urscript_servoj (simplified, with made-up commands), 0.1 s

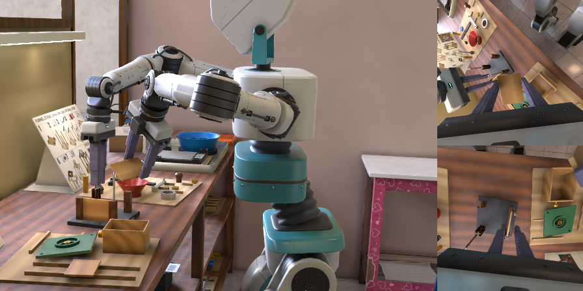R joints 107 5 -112 71 -65 74 73, 516 10 134, 2 5 -100, 22 97 6, 25. L joints 118 63 -106 133 -81 58 -66, 392 126 209, 27 -44 -86, -63 59 -50, 63. Torso joints 321. Base. Camera 180 1709 573, 0 -98 -19, -100 -1 3
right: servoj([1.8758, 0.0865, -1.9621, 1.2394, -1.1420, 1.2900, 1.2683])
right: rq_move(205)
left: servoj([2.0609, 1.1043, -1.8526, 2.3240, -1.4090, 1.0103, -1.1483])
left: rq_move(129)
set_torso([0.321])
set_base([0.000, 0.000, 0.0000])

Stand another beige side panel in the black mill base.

right: servoj([1.9422, 0.2604, -1.8918, 1.4343, -1.1104, 1.2453, 1.2555])
left: servoj([2.0584, 1.0840, -1.8426, 2.3067, -1.3430, 0.9309, -1.3059])
left: rq_move(155)
set_base([0.000, 0.000, -0.0003])
